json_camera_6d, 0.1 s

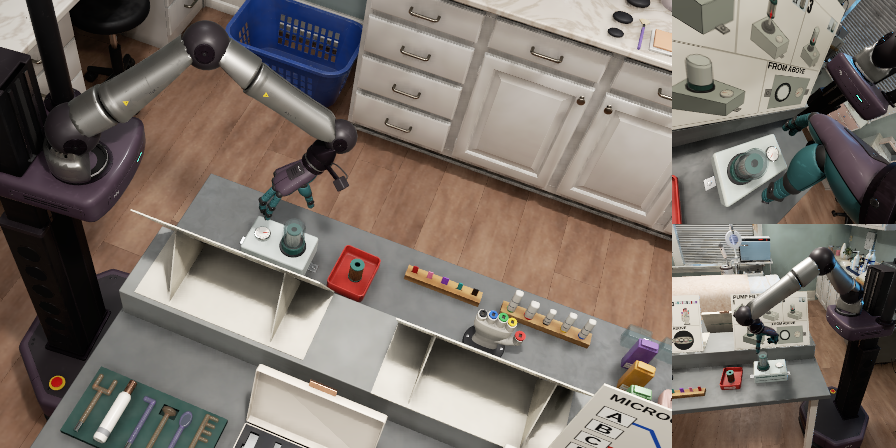R -112 -36 1844, -9 59 80, -94 20 -26, 94, tips 14 -8 124, 24 102 125, 7 101 125, -10 41 63, -21 40 56. Base. Camera 2514, 10 -59 -80
{"arm": {"position": [-0.112, -0.036, 1.844], "rotation": [0.316, 0.779, -0.541, -0.944, 0.202, -0.260], "gripper": 0.094, "thumb": [0.014, -0.008, 0.124], "index": [0.024, 0.102, 0.125], "middle": [0.007, 0.101, 0.125], "ring": [-0.010, 0.041, 0.063], "little": [-0.021, 0.040, 0.056]}, "base": [0.000, 0.000, 0.000]}

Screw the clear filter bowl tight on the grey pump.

{"arm": {"position": [-0.143, -0.077, 1.827], "rotation": [0.316, 0.779, -0.541, -0.944, 0.199, -0.264], "gripper": 0.094, "thumb": [0.015, -0.008, 0.124], "index": [0.024, 0.101, 0.125], "middle": [0.006, 0.101, 0.125], "ring": [-0.010, 0.040, 0.065], "little": [-0.021, 0.040, 0.058]}, "base": [0.000, 0.000, 0.000]}
